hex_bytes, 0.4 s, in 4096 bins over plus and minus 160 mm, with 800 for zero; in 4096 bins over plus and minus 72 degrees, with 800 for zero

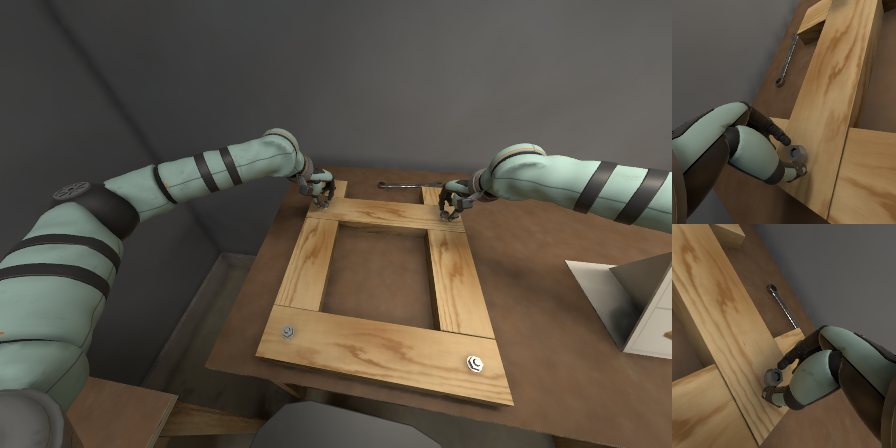R 263 402 401, 1 100 -1, -19 1 98, 15, tips 13 20 104, 13 59 105, 5 37 62. L -45 400 455, 0 100 -1, -70 -1 -71, 15, tips 13 -20 105, 13 -59 106, 6 -36 62. Base. Camera 462, -3 74 68, 100 3 0

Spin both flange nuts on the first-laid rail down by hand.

8008138007FD7F7367CEF80080080080080080080080080080080080C803808360CFB800800800800800800800800800800800800
